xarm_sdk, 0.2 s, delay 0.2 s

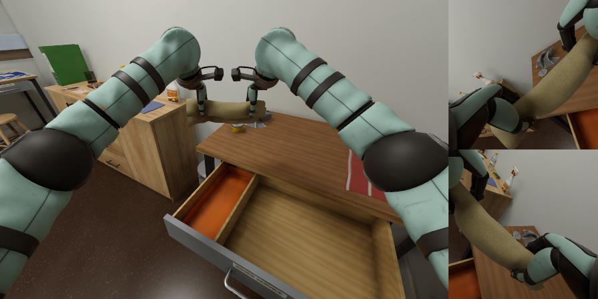R 731 -80 335, 1 7 -100, 100 -1 1, 13, tips 13 27 105, 18 52 105, 3 53 106. L 732 65 335, 0 -7 -100, -100 1 -1, 10, tips 13 -30 105, 18 -52 105, 4 -53 105. Base. Head 0 21. Camera 227 0 552, 81 0 -58, 0 -100 0
right.set_servo_cartesian([731.3, -80.2, 335.4, 179.4, -4.1, 89.6])
right.set_gripper_position(142)
right.move_thumb(12.5, 26.6, 104.9)
right.move_index(18.0, 51.9, 105.3)
right.move_middle(3.1, 53.5, 105.5)
left.set_servo_cartesian([732.0, 65.2, 335.5, -179.7, -4.2, -90.5])
left.set_gripper_position(106)
left.move_thumb(12.5, -29.7, 104.7)
left.move_index(17.7, -52.2, 105.3)
left.move_middle(3.7, -52.5, 105.3)
base.move(0.0, 0.0, 0.0)
head.move(0.0, 20.6)

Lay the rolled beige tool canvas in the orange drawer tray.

right.set_servo_cartesian([730.8, -80.7, 335.9, 179.3, -4.1, 89.5])
right.set_gripper_position(0)
right.move_thumb(13.2, 28.9, 104.8)
right.move_index(17.7, 50.2, 104.9)
right.move_middle(3.2, 51.4, 104.4)
left.set_servo_cartesian([731.4, 64.7, 336.1, -179.6, -4.2, -90.5])
left.set_gripper_position(80)
left.move_thumb(13.3, -31.8, 103.8)
left.move_index(17.7, -51.0, 104.9)
left.move_middle(3.7, -51.9, 104.7)
base.move(-3.3, -13.3, 2.7)
